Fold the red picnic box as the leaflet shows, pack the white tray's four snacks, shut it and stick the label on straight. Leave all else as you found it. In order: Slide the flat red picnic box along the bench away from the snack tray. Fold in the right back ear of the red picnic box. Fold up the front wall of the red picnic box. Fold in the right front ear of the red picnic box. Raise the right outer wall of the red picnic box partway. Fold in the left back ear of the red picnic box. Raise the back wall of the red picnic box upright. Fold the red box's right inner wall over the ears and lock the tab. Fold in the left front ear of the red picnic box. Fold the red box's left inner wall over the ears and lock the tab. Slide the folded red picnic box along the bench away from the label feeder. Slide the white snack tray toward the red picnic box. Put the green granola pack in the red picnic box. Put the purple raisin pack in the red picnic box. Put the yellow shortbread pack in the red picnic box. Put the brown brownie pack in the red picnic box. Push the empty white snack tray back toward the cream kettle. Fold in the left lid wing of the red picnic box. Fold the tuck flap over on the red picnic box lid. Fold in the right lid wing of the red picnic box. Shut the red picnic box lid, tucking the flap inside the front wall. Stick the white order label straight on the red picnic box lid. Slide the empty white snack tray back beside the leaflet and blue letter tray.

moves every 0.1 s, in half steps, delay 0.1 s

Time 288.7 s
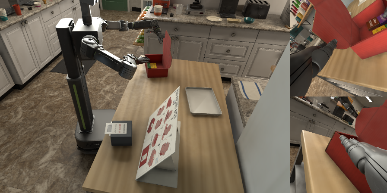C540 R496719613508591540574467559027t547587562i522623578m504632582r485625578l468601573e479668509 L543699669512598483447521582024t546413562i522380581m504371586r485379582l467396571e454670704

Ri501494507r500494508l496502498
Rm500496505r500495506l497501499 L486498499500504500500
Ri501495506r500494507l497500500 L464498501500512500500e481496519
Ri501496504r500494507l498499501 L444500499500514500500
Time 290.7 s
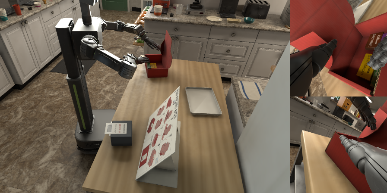C540 R496719613508591540574467559025t547587562i523622580m504629586r485619584l467603572e479668508 L520698635519598491412521542024t546413562i523380582m504372587r485379582l467396571e449674706

hold
Rr500498502 Lm501497497
Rr500498502 L504500495m500499498
Rr500499502l497500500
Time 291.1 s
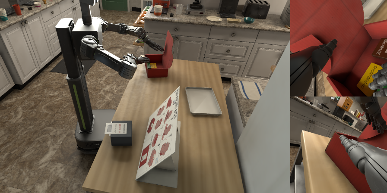C540 R496719613508591540574467559025t547587562i523621580m504629586r485621583l467603572e479667509 L524698629519598493407521531025t546413562i523379582m506370585r485379582l467396571e454676701

Ri500492508r500498502 Lm499498498
Rr500498503 Lm498499498
Ri500492508l498499501 Lm498498497
Rr500497504 Lm498498496
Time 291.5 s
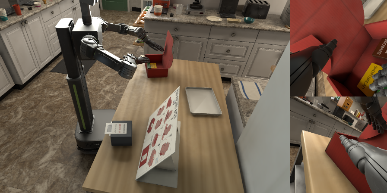C540 R496719613508591540574467559025t547587562i522621580m504629586r485622581l466604571e479668509 L524698629520598493407521531025t546413562i523379582m506370585r485379582l467396570e454676701

Rl498498502 L502502497m497499498
Lm497500499
Rr500494506l498498502
Ri501493508r500494506 Lm498500501
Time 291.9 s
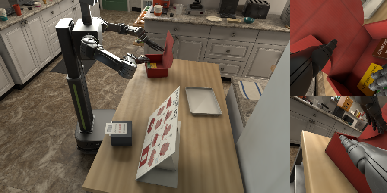C540 R496719613509591540574467559025t547587562i522620581m504629586r485624579l467603573e479667509 L524698629520598493407521531025t546413562i523379582m504370583r485379582l467396570e454676701

Lm498500501
Rr500497504 Lm498501501
Ri500492508r500496504l498500500 L498500503500502500500m498501501
Rr500497503 L480502525500512500500
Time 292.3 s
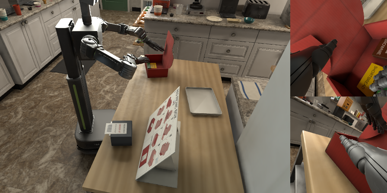C540 R496719613508591541574467559025t547587562i523622580m504629586r485621583l467602573e479668509 L524698629520598493407521531025t546413562i523379582m503371585r485379582l467396571e454676701

Ri500492508r500498503l497500499 L462502549500526500500m499500500
Ri500491509r500497503 L451504571500532500500m499501501
Rr500498503l497501497 L451502581500534500500m500501501
Rl497502496 L463502589502530501500m500501502
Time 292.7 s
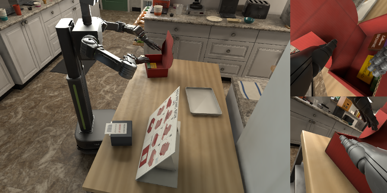C540 R496719613508591540574467559025t547587562i522621581m504629586r485621582l467602574e479668509 L517699639519598490413521545024t546413562i523379582m502372586r485379582l467396570e443672711

Ri500491509l497503495 L475502593500526503500m501500500
Rr499497503l497502496 L487500597499518502500
Rl497502496 L494488594498512499500m501499499
Rr499497504l497502496 L497454572496502492500
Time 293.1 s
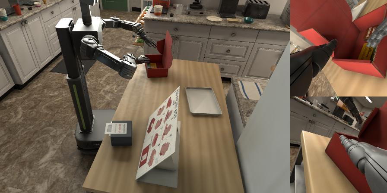C540 R496719613508591540574467559025t547587562i522620581m504629586r485623581l467603572e479668508 L514699653517598488419521555024t546413562i523379582m503372586r485379582l467396570e433668718

Rr500496504l497501496 L497416545493494485500i500500499
Rl497501496 L496388519491488481500
Rr500495505l497501496 L499376502490484480500
Rr500496504l497501495 L507376483486482478500i500499498
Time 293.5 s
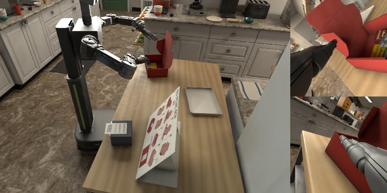C540 R496719613508591541574467559025t547587562i522621581m504629586r485620583l466604571e479668508 L514685661526595485420530551024t546413562i523381583m504371585r485379582l467396571e425661722

Rl497502495 L519382464485480477500i499500500e522486496
Ri501491510l497501495 L535404439486480475500e556500481
Rl498501497 L548426416486482475500
Rl499500500 L557446401488482476500i500500499
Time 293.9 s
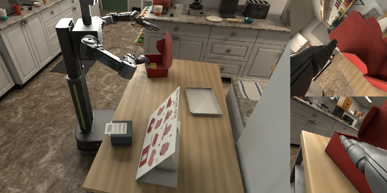C540 R496719613508591541574467559025t547587562i524621580m504629586r486620584l464606566e479668508 L518667654540590481419544539023t546413562i522382585m504371585r485379582l467396570e428659722

Ri498490510l500499501 L563458393486482478500
Ri497489511r499498503l501499502 L564472388490484480500
Ri497490510l501499503 L563482385490488483500i501496495
Rr498499502l501499503 L560496383
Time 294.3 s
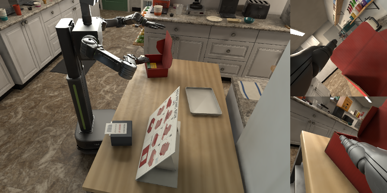C540 R497719613508591541574467558025t547587562i524620581m504629586r486621583l465605567e479668508 L531660635553582480422557528023t546413562i522384587m504371585r485379582l467396570e451666708

Ri497491509r498499501 L555506387
Rl500498503 L540508418
Rr498499502 L521506454
Rl500498503
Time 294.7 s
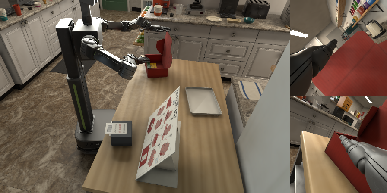C540 R497719613508591541574467559024t547587562i524620582m504629586r486622582l466605569e479668508 L538660620555581480423559526024t546413562i522382585m504371585r485379582l467396570e462669696

Ri497491508
Ri497492508r498499501
hold
Ri497492508
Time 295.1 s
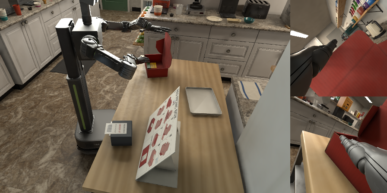C540 R496719613508591541574467559024t547587562i523620582m504629586r485623581l466604570e479668508 L538660620555581480424559526024t546413562i522382585m504371585r485379582l467396570e462669695

Ri497492508r499498502
Rl500498502 L507506500
Ri497492508r499497503 L523518502e502500497
Rl499499502 L526528502
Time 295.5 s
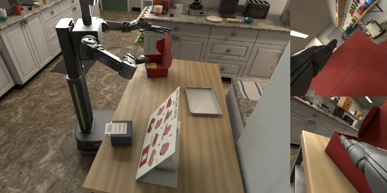C540 R496719613508591541574467559024t547587562i523620582m504629586r485621582l467603571e479668508 L539661620555581479424559526024t546413562i522382584m504371585r485379582l467396570e462669695

Ri497493508r500498502 L516530502
Rl499498503 L493526500
Ri498492508l499496504 L474518498i500498497
Ri498492509r500499501l498496503 L462514495
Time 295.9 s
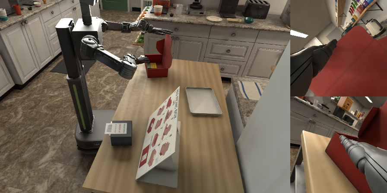C540 R496719613508591541574467559026t547587562i522622580m504629586r484621582l468603573e479668508 L540665620556580479424559526025t546413562i523379581m504371585r485379582l467395570e461671696

Ri498492508l498498502 L457514494i500500499l500501501
Ri499492509r501499502l498500500 L456514493i499503503
Rm500500501r501499502l498501499 L456516493i500501500l499502501
Ri499490510r501498503l497500500 L457520494i499503502l499502502
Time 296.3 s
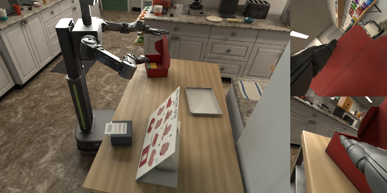C540 R496719613508591541574467559026t547587562i522622579m504629585r485623580l468601574e479668508 L533666619556580479424560526025t546413562i523378580m504371585r485379582l467395570e460672697

Ri499491509l497500499 L459524495i500502500l499503503
Ri499491509r501497504 L462528495i499504503l499501501
Ri499490509m499497503r501497504l497500499 L465534494i499502501l500503504
Rl497501497 L469542495i499502500l500504505
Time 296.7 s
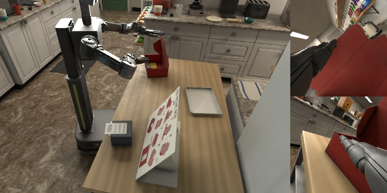C540 R496719613508591541574467559026t547587562i521620581m504631584r485623581l467601574e479668508 L526668619557580480425560526025t546413562i523379580m504370585r485378581l466395568e457675699

Ri500491508r500498503l497502496 L475550497i500502501m500501501l500505506
Ri500492507m500500499r500497504l497502496 L478560496498498513500m500502502l500506507e483520507
Ri500493507m500501499l497502496 L476568495496498522500l500506508e485516507
Rr500496505l497502496 L475560497495500531500r499502503l500506508
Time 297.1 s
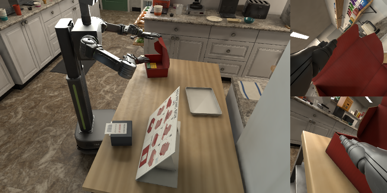C540 R496719613508591540574467559023t547587562i521619582m503628586r485624579l467602574e479668509 L521674618556580480424560526024t546413562i523380580m504371585r486378581l467396569e454678700

Ri500493507l497502495 L474548496493500540500i500500502r499501501l499504505
Ri500493508l497502495 L485536497493500547500
Rr500495505l497501495 L504528498494500550500i500501503m500499500r500499499l499505505
Ri501492508 L527528500496500546500i500500501r500501501l499505504
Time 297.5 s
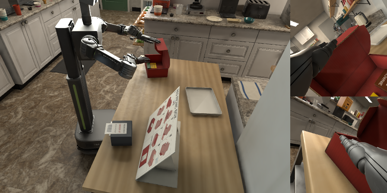C540 R496719613508591540574467559025t547587562i522621581m503629586r485623580l467604571e479668509 L517682618536591478412541524025t546413562i523381582m504370584r485376579l467398573e455677700

L546528501496500536500i500499499r500502502
Rr500496504l498501498 L546524501497500525500m500503503r500504505l500501500
Ri499491509r500495505 L532518501r500504504l500497497
Rl500500501 Lm499503503r500504505l500495496
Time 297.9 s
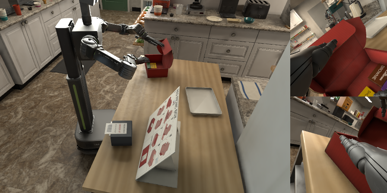C540 R496719613508591541574467559025t547587562i524620581m504629585r486620583l465604567e479668508 L523686618522595476407528524025t546413562i523380581m504369584r486375578l466401576e457676697

L504504501r499505505
Ri498492509l500499502 Lm499502503r499504504
Rr499498502l500499502 Lm499503503r499504505l500499499
Rr498498502l500499502 L496502499502500501500r499506507l500499498
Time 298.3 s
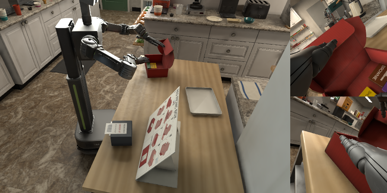C540 R496719613508591541574467559025t547587562i524621581m504629585r486618585l466605568e479668508 L524686618521595476407527524025t546413562i523380581m504371585r486377580l466397572e458676697

Ri497491509r498499501l500499503 L472490497502500494500m499502502
Ri497490510l500498503 L446478493502500487500m499502502r498504505e486496519
Rr499500501 L423470491499502487500m500499499l500499499e483474530
R497512498i497492508r499500500l499497503 L413472491499504492500r498501501l500499499e483460537
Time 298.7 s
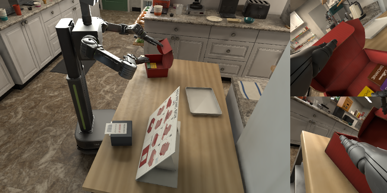C540 R496719613508591541574467559025t547587562i523620582m503629586r485619584l467604570e479668508 L517683618527593477408532524024t546413562i523380581m503373587r485380584l466397572e456675699

R498490496r499500500 L410492499494516501500m500498498r499502502e464466550
R497466493r499501500 L412518503489528509500r499500500l500499498
R500446476497498508500r500502498l499498502 L419548496485536514500r500501501
R502438452496496509500i499494505r501502498l500500501 L428572480483536513500r500499499
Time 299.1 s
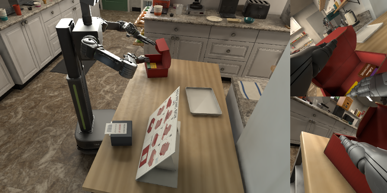C540 R497715612506591540575469559021t547587562i520614588m503629586r484621583l466602572e479664507 L503685617521593469411532534025t546413562i523380581m503371585r484381585l466397572e448672708

R507446419491492509500i501503497r501502497l501501500 L451588452489526509500r501498498l500499499
R513460393489490512500i502506494r500502497l501501499e452406420 L476598428r501498497l500499499
R518470377486490512500i502507493r500502497e438400418 L496602410496506502500
R520474371488490513500i501505495e433396432 L504598409l500499498
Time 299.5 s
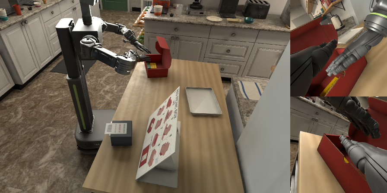C540 R498708599500593536573476564023t547587562i522617585m503629586r485620584l467603572e475654498 L497698609514592462414530542025t546413562i523380581m503371585r485379583l467396571e446679707

R520476374486488512500e428408436 L503570435
R523472376489488509500e427424447 L499540464
R541466379490486503500e427458447 Lt499501502i497502504l500499499
R555466387494484498500t497502498i500501499m500502497e432502448 Lt499502505i498503504l500499499
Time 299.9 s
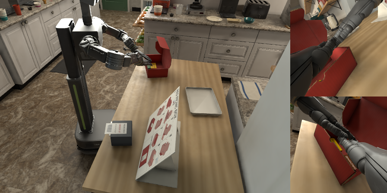C540 R501706577491596526570487571027t549585565i523619583m504628587r485620585l467603571e464639487 L498708598514591461415531542025t549411558i523376577m503371585r485379582l467397572e449689697

R571472396496480492500t498502497i499501498m500501499e447538457 Lt498501505i499504505
R580484403495478486500t500501499i500500499 Lt499500502i500503504l499499498
R590488410496476482500t501500500 Li500501501
R594490415495474479500
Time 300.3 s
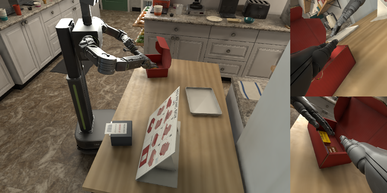C540 R513702560493597523561486578025t546588562i522620582m504629585r485620585l467603571e454641480 L498709598513591461414530542025t547413563i522379581m503371585r485379582l467397572e449690697

R596490419496474478500 Lt500500499l500499499
R595492420496474478500 Lt501500499l500499499
R596492419496474478500 Lt500500499
R591492423496476478500 Ll500499499
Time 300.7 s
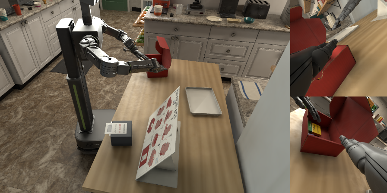C540 R532700544502598520545481587025t547587562i523620581m504629585r485620585l467603571e458647481 L498709599514591461414530542025t547413562i522380581m503371585r485379582l466396571e449690697

R563494447497484483500 Ll500499499
R533496472
hold
hold
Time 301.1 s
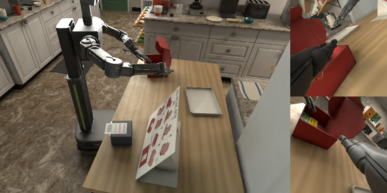C540 R541700537507598520537479590025t547587562i523620581m504629585r485620585l467603571e461649484 L498709599513591461414530542025t547413562i522380581m503371585r485379582l466396570e449690697

R496498502498500499500
hold
hold
hold
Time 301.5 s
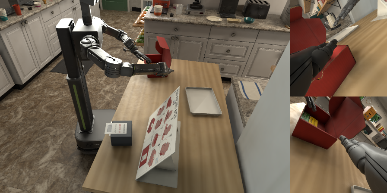C540 R541700537508598520537479591025t547587562i523620581m504629585r485620585l467603571e461649484 L498709599513591461414530542025t547413562i522380581m503371585r485379582l466396570e449690697

R496498505 L496498505
hold
L496498505
hold
hold
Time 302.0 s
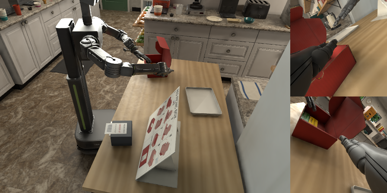C540 R541700537508598519537479591025t547587562i523620581m504629585r485620585l467603571e461649484 L498709599514591461414530542025t547413562i522380581m503371585r485379582l466396570e448689697

hold
R526498512500498500500e530498524 L496520495500498500500
R556496521e558498549 L497542490500496500500
R579496535 L499552492
R578496542 L500548497
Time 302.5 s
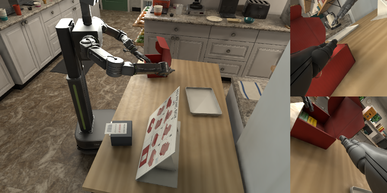C540 R544699538507598520536479591025t547587562i523620581m504629585r485620585l467603571e465648487 L497712598514591462414530541025t547413562i522380581m503371585r485379582l466396570e448691696

R554496552 L497540500
R526496556498498499500 L496534499
R505496558500496497500 L494524501l500501501
R488498553500494497500 Li501501501r500501501
